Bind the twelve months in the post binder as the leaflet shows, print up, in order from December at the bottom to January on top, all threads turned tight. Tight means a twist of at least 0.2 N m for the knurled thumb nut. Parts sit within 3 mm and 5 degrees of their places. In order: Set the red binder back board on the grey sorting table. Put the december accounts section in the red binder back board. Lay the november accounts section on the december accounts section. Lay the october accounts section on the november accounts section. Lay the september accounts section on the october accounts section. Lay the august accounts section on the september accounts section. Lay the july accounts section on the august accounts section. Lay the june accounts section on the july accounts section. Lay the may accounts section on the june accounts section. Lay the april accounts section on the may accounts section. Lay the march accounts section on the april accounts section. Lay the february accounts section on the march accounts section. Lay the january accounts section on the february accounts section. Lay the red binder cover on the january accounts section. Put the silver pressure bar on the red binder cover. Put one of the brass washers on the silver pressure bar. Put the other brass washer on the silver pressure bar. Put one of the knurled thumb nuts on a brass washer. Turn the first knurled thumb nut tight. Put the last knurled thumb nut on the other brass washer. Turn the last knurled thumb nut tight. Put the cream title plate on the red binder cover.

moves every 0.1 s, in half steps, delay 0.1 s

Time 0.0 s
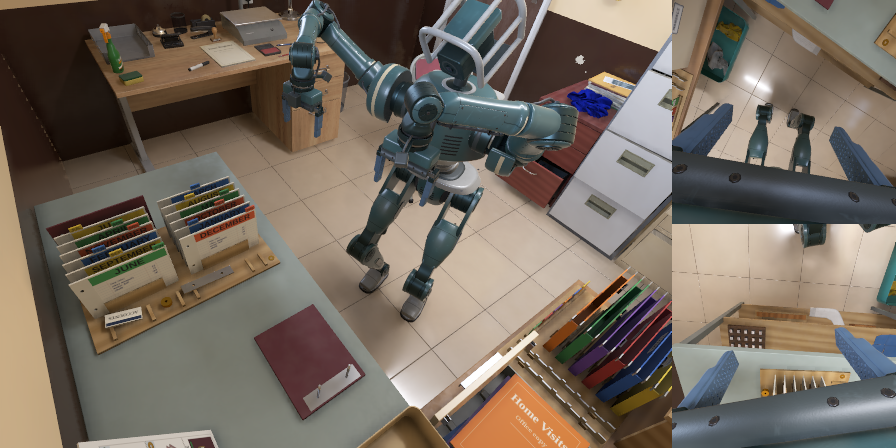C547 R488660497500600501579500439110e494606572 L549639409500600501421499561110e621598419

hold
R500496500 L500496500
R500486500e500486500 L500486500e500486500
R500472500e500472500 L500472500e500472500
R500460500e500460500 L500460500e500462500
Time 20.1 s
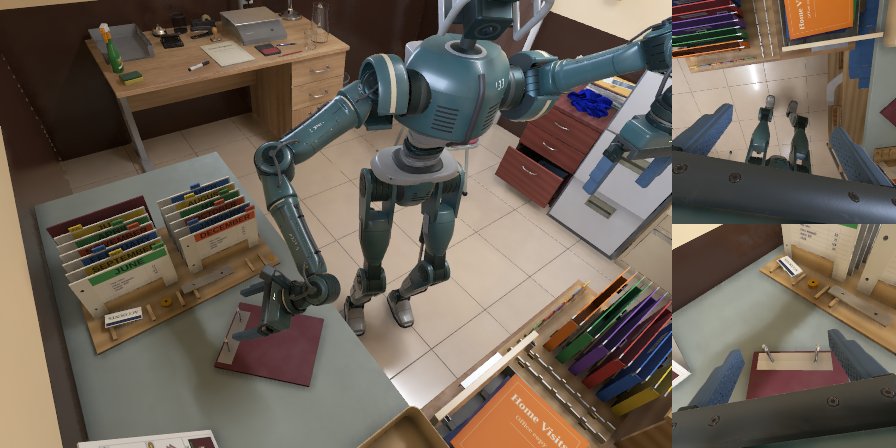C547 R464691355420560498494495600091e477634418 L637602379499600500403499476110e674562442

R598448501509446473460
R604440508509446473460
R601436513509448473460
R592438517509450474461
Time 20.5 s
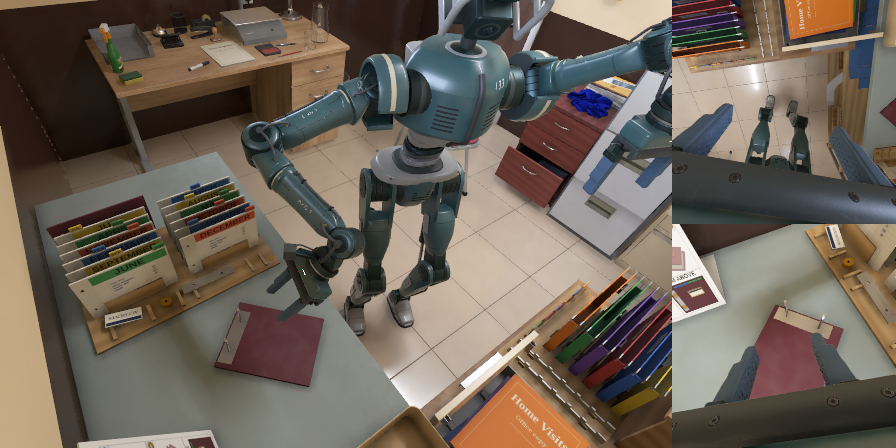C547 R485678356439575474454494589055e470626424 L637602379499600500403499476110e674562442

R578446519510454476500
R556466515507462479500
R536486509506470484500
R515498502504484491500
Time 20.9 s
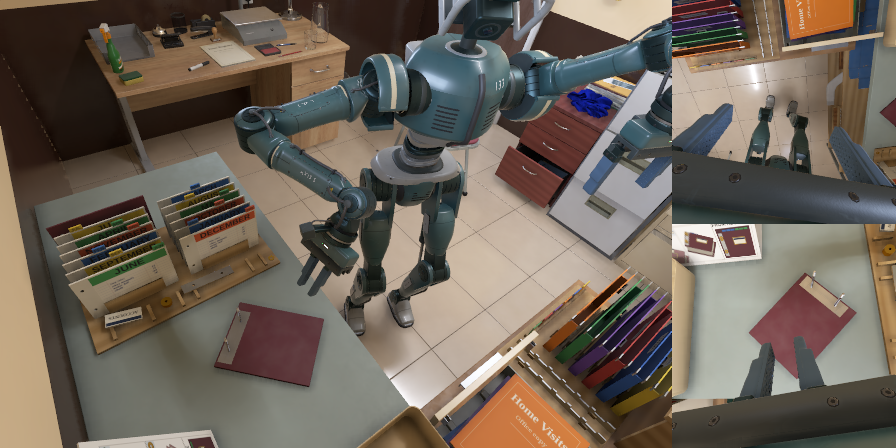C547 R500669360462585463428499570020e465620430 L637602379499600500403499476110e674562442

hold
R500500500
R500500500
hold
B497496497
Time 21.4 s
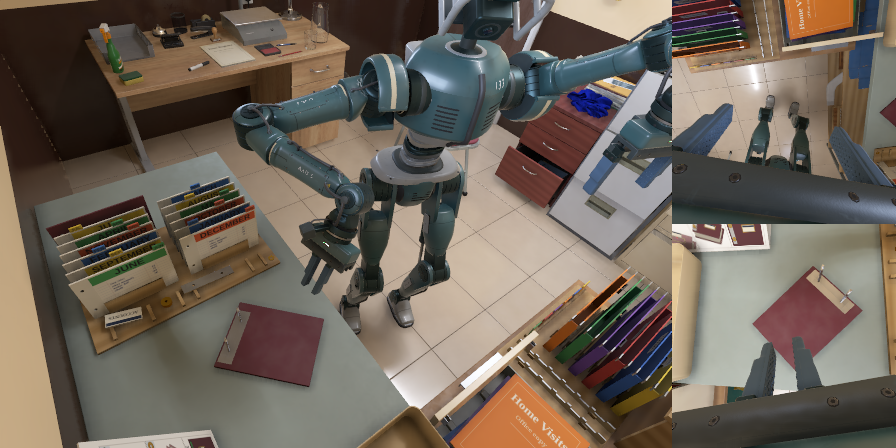C547 R501669360466586462425499567020e464619431 L637602379499600500403499476110e674562442

B491490493
B484484488
B479478483
B474473479
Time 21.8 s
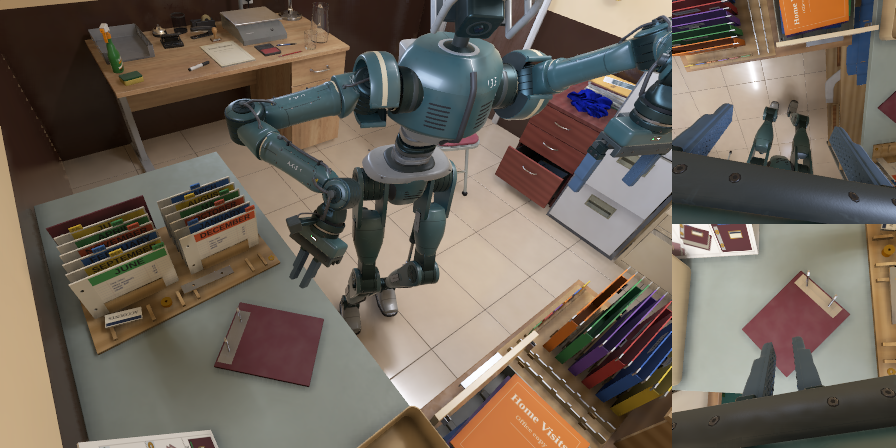C547 R492669366465586463427499568020e459619436 L628603381499600500402499478110e669562443

B471469477
B468467475
B467466474
B466465474
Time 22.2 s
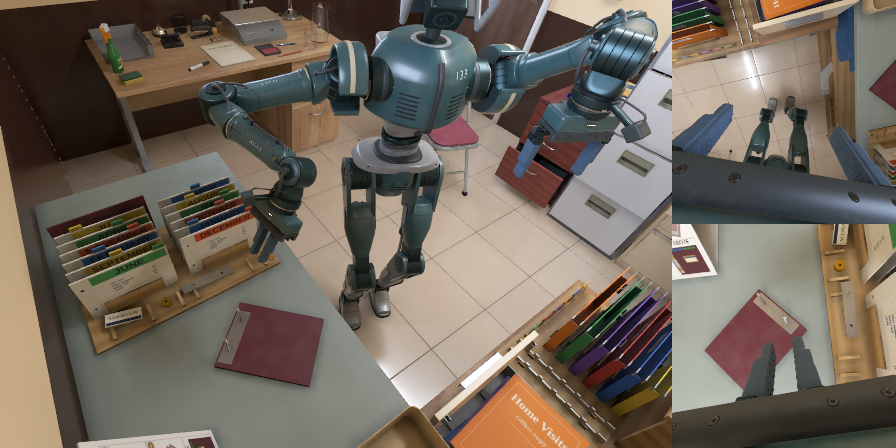C547 R467669382462586466432500573020e441619453 L604602387499600500401499485110e650562446

B467466474
B470469476
B474473479
B478477483
